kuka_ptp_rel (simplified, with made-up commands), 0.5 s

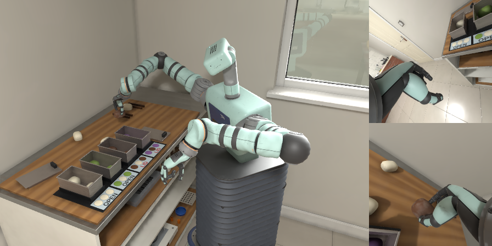R joints 114 92 -100 115 113 -119 157, 483 -412 149, 1 -1 -100, 29 -96 2, 22, tips 13 15 104, 12 61 105, 5 37 56. L joints 117 99 -91 132 101 -78 85, 461 270 185, 0 0 -100, -100 0 0, 26, tips 13 -13 105, 12 -65 105, 6 -37 62. Torso joints 195. Base. Camera 765 1055 849, -36 -81 -47, -91 41 -1

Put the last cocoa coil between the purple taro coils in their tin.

R: PTP_REL {A1 1.58, A2 -7.41, A3 2.98, A4 12.89, A5 -0.53, A6 1.83, A7 2.60}
R: GRIP(6.5)
L: GRIP(25.3)
